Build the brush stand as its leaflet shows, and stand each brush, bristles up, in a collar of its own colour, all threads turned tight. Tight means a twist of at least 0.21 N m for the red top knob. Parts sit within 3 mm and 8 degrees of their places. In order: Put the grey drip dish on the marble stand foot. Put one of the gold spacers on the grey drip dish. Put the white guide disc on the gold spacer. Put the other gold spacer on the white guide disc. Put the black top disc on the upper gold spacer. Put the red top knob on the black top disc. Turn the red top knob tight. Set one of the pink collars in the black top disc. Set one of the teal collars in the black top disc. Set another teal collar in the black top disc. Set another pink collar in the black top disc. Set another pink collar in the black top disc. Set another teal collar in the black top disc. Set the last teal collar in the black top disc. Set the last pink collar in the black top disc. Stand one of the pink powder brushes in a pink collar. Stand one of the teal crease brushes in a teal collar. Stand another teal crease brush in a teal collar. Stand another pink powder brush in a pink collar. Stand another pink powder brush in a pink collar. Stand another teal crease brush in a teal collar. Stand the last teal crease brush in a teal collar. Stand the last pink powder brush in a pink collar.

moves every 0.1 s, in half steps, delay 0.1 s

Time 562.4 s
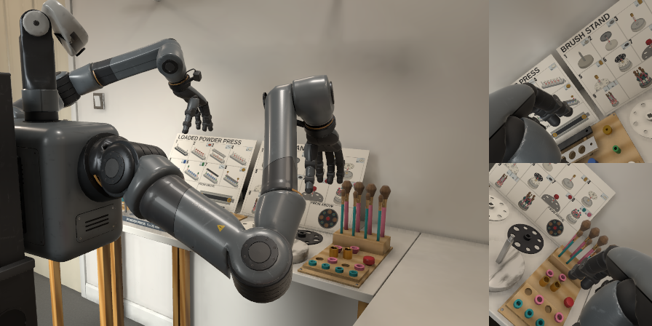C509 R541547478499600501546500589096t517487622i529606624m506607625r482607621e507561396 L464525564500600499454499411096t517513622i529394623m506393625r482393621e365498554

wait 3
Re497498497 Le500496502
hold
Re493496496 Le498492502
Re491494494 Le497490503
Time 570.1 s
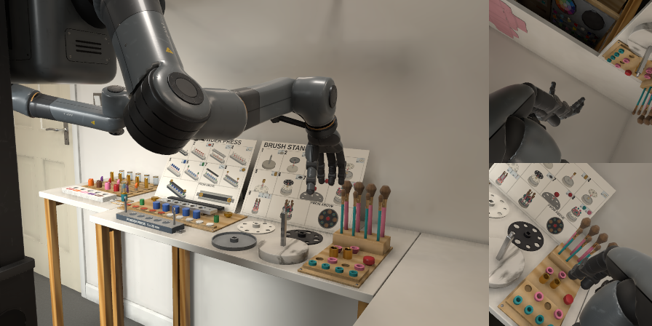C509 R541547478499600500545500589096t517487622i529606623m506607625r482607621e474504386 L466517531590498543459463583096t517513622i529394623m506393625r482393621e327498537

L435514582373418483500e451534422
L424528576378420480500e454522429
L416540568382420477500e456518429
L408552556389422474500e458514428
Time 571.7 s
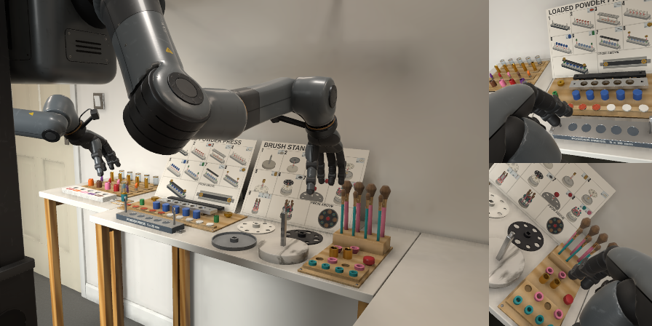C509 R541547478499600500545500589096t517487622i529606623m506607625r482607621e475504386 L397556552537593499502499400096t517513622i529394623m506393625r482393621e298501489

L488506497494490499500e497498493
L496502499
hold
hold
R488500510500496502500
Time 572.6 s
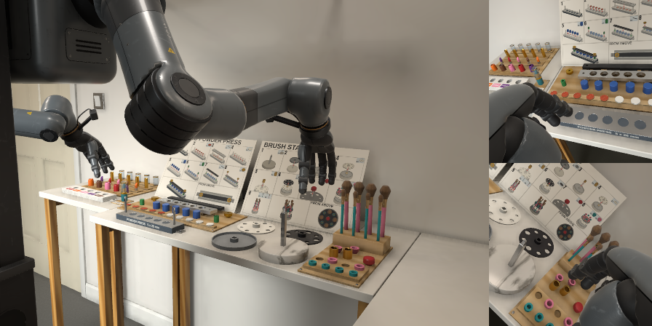C509 R535547482496600500539501592096t517487622i529606623m506607625r482607621e475504387 L395557551538593498508495400096t517513622i529394623m506393625r482393621e297500488

R424510557499472512500
R422510559499472514500
R420510558499472516500
R420512558499472514500
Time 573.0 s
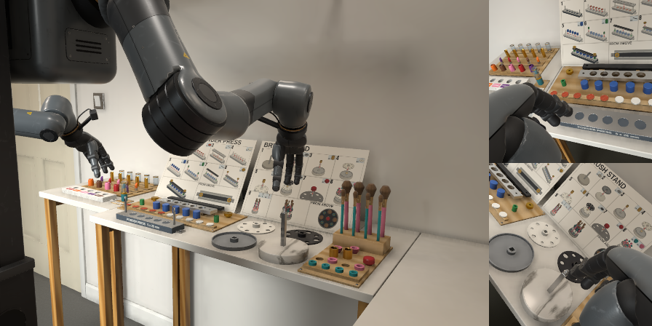C509 R518549495487599497519505598096t517487622i529606623m506607625r482607621e480505392 L394557551538593498508495400096t517513622i529394623m506393625r482393621e297500488

R422512559499470514500
R421510561499472514500e517522553
R421510561499472514500e512524558
R420510560499472514500
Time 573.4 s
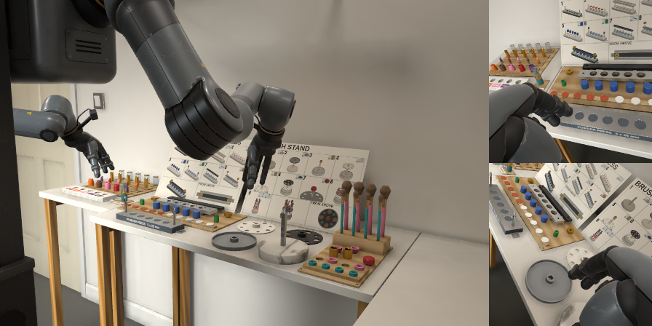C509 R500552508478597492496507600096t517487622i529606623m506607625r482607621e485509402 L395557551538593498508495400096t517513622i529394623m506393625r482393621e297500488

R421510561501472515500
R424510557501474515500
R431508553499476514500
R447506538500482510500
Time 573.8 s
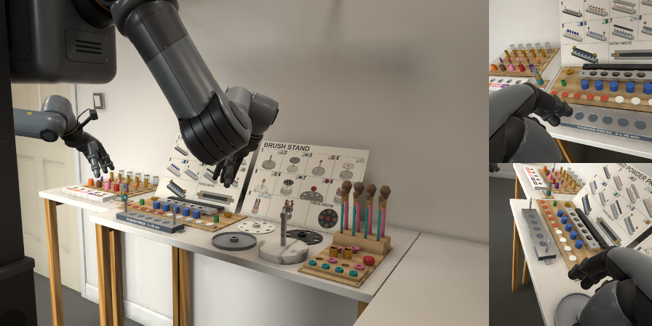C509 R483554521470594486474506596096t517487622i529606623m506607625r482607621e488513416 L394557551538593498508495400096t517513622i529394623m506393625r482393621e297500488

R466504525501488506500
R483502513
L500498498
R500500498
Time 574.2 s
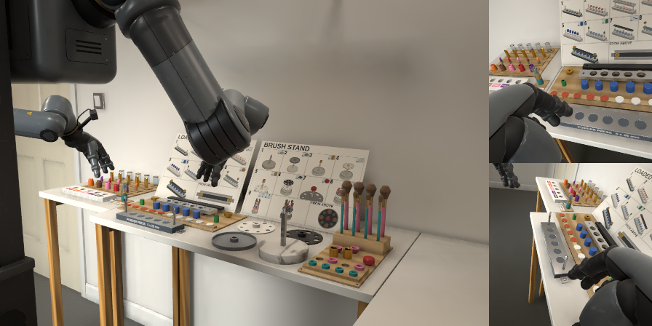C509 R474555527467593482463505593096t517487622i529606623m506607625r482607621e489514424 L394557551538593498508495400096t517513622i529394623m506393625r482393621e297500488

hold
hold
B500500495
B500500487
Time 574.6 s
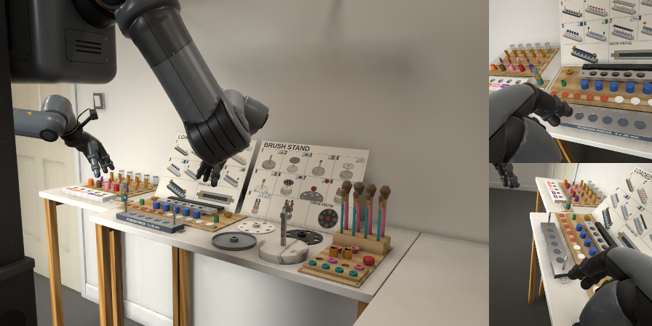C509 R474555527467593482464505593096t517487622i529606623m506607625r482607621e489514424 L395557551538593498508495400096t517513622i529394623m506393625r482393621e297500488

B500500476
R502500498 B500500466
B500500458
L502500498 B500500451
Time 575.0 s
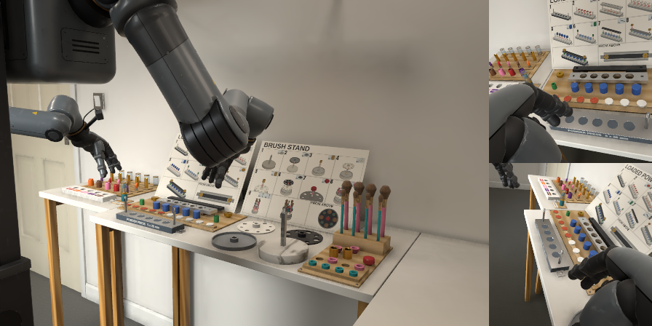C509 R479555522466593484470505595096t517487622i529606623m506607625r482607621e487514418 L401557551538593496502495400096t517513622i529394623m506393625r482393621e300500494

R500500498 B500500444
R500500498 L502500500 B500500437
B500500431
B500500427
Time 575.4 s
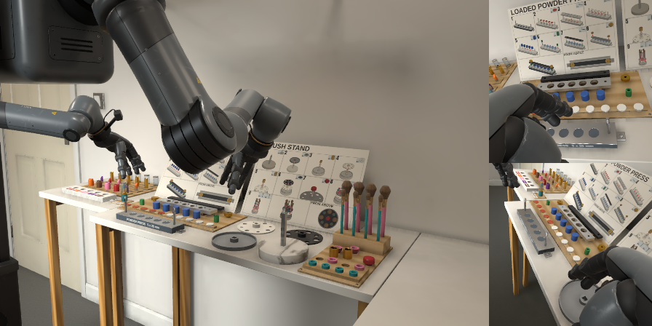C509 R491555506464593490486505599096t517487622i529606623m506607625r482607621e482514403 L419557548536593490485495401096t517513622i529394623m506393625r482393621e310501509

B500500424
R500500498 B500500421
B500500419
B500500418
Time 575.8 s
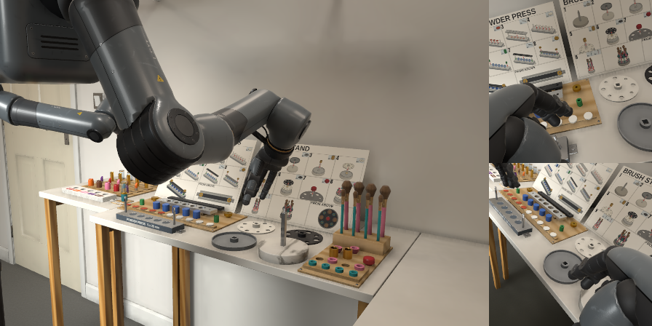C509 R503555482463593499509505599096t517487622i529606623m506607625r482607621e470514384 L443557540533593482463495407096t517513622i529394623m506393625r482393621e327501526

B500500419
B500500422
B500500425
B500500430
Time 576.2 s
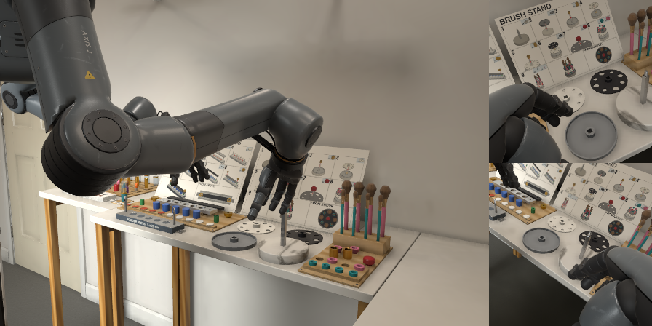C509 R509555454464593508533505594096t517487622i529606623m506607625r482607621e454514367 L465557525528593474441495419096t517513622i529394623m506393625r482393621e350501540

B500500434
B500500441
R500500502 B500500448
B500500456
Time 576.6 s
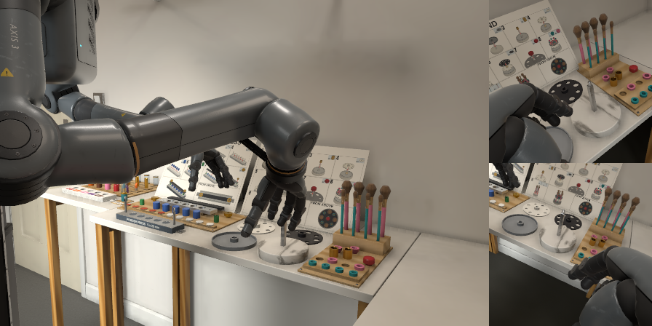C509 R509555430466593515551505586096t517487622i529606623m506607625r482607621e437514356 L480557509522593469426495433096t517513622i529394623m506393625r482393621e370501547

B500500465
B500500473
R500498502 L498500502 B500500482
R501498504 L497500503 B500500492
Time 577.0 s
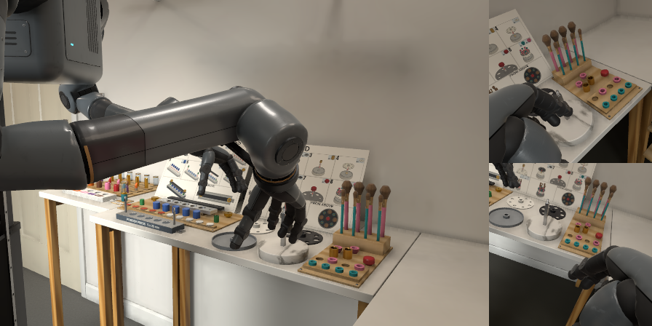C509 R507555417468593519561505579096t517487622i529606623m506607625r482607621e427514352 L487557498518593467419495442096t517513622i529394623m506393625r482393621e382501549

B504500499
B514500501
R502502500 B526500501
B538500501
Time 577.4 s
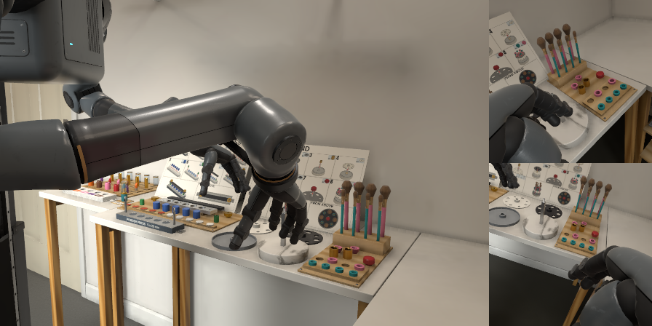C509 R508554416469593519562504578096t517487622i529606623m506607625r482607621e428514352 L489557497518592467418495443096t517513622i529394623m506393625r482393621e386500549

B549500501
B556500500
B561500500
B563500500
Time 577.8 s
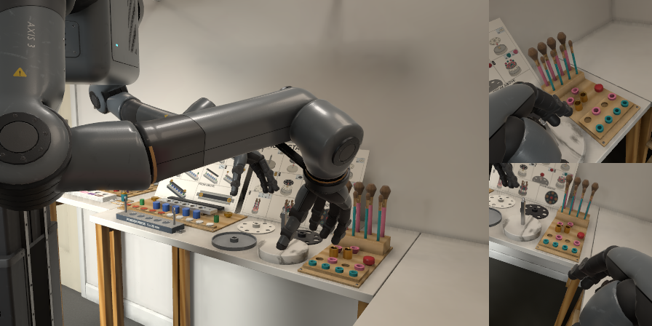C509 R529555418468593519562505578096t517487622i529606623m506607625r482607621e448514353 L510557499518593467418495443096t517513622i529394623m506393625r482393621e406500550

B563500500
B560500500
B554500501
B546500501
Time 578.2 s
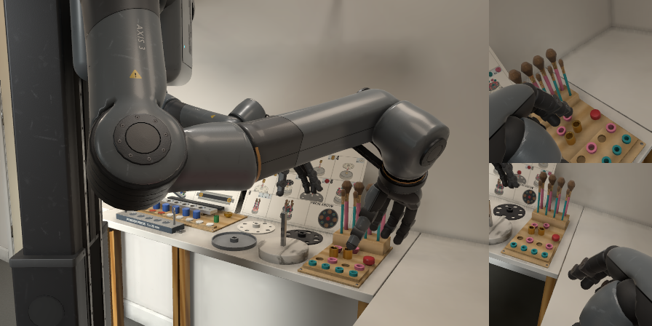C509 R557555419468593519562505578096t517487622i529606623m506607625r482607621e476514354 L537557500518593466418495443096t517513622i529394623m506393625r482393621e433500552

B536500500
B525500500
B513500500
B503500503
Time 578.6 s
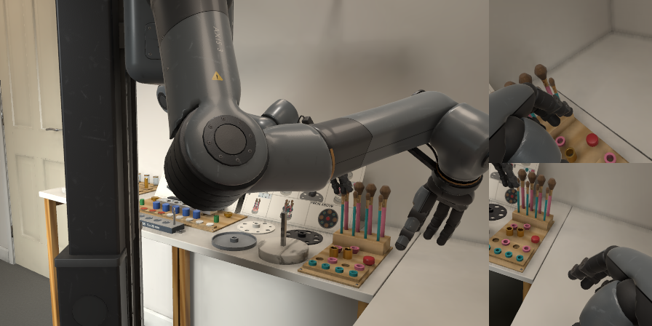C509 R574555420468593519562505579096t517487622i529606623m506607625r482607621e492514355 L555558501517593466418494443096t517513622i529394623m506393625r482393621e450500553

B499500511
B500500523
B501500534
R505502503 B501500544
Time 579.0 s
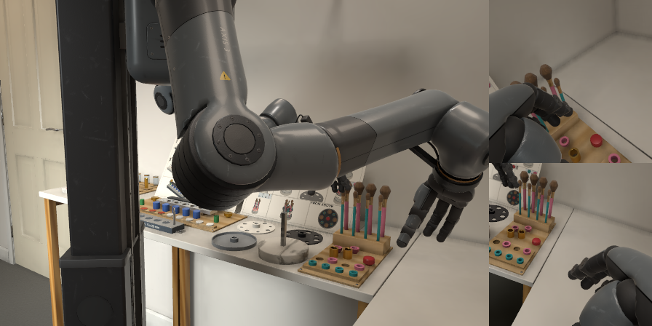C509 R574554424468593518559505580096t517487622i529606623m506607625r482607621e496514356 L552557504519593467420495440096t517513622i529394623m506393625r482393621e447500552

L503502503 B501500553
R500500502500498500500 B501500560
R496498501 L496498501 B501500566
B501500572
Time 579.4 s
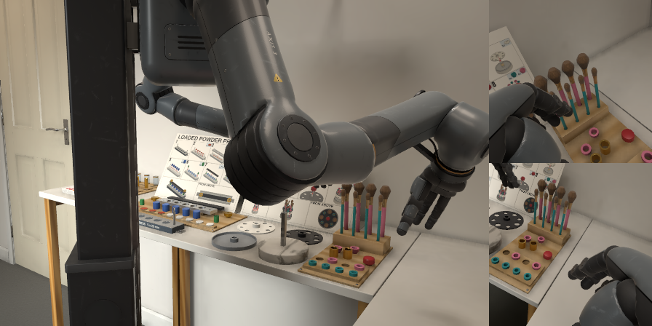C509 R578555442465593513546505589096t517487622i529606623m506607625r482607621e510514363 L544557518523593470430495428096t517513622i529394623m506393625r482393621e431500549

B501500576
B501500578
B501500580
R500500502 B502500579
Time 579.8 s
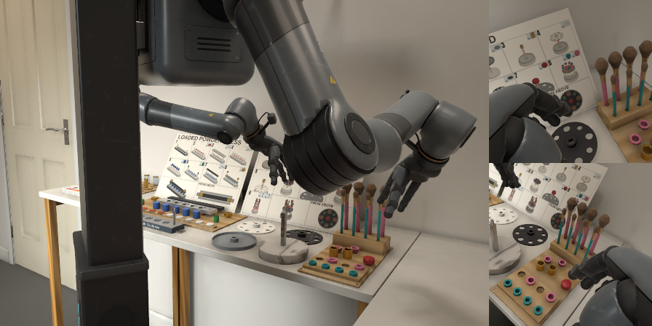C509 R576555468463593505524505597096t517487622i529606623m506607625r482607621e528514376 L526557534530593476448495415096t517513622i529394623m506393625r482393621e410500540

B502500576
B501500572
R500500498 B501500567
B501500559
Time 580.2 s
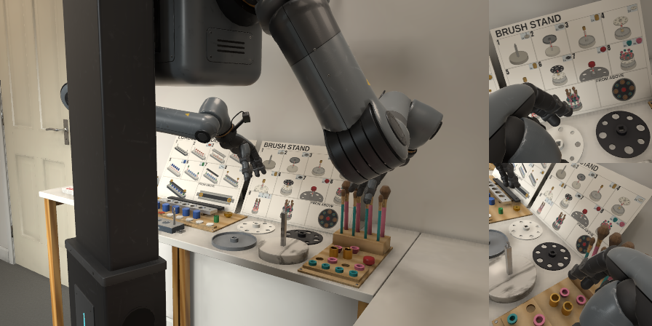C509 R569555495463593496501505600096t517487622i529606623m506607625r482607621e543514394 L504557547534593484469495405096t517513622i529394623m506393625r482393621e390500525

B501500551
B500500543
R502500498 B500500533
B501500521
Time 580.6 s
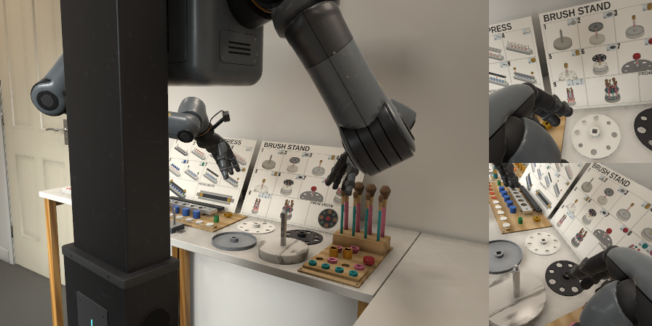C509 R560555511464593490485505599096t517487622i529606623m506607625r482607621e551514408 L488557553536593490485495401096t517513622i529394623m506393625r482393621e379500513

L502500498 B501500510
R502500498500502500500
hold
hold
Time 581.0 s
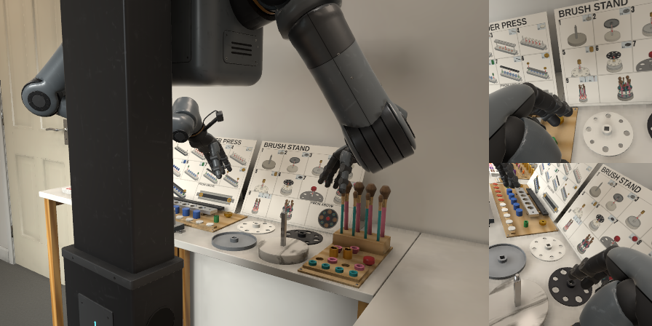C509 R557555515465593489481505598096t517487622i529606623m506607625r482607621e553514412 L484557554537592491489495401096t517513622i529394623m506393625r482393621e376500509

hold
hold
hold
hold
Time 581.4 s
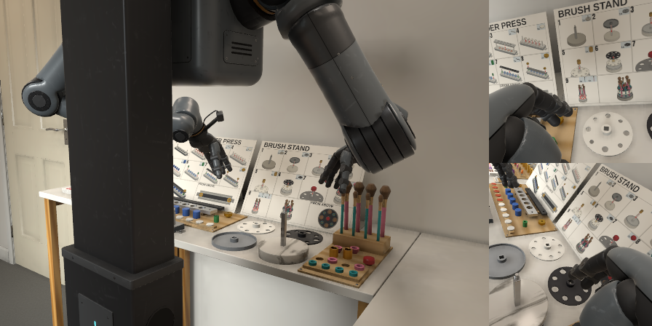C509 R557555515465593489482505598096t517487622i529606623m506607625r482607621e553514411 L484557554537593491489495401096t517513622i529394623m506393625r482393621e376500510

hold
Lm500508500r500502501
Lm500530495r502525501
Li500501500m500553475r505555485
Lm500552454r505560459
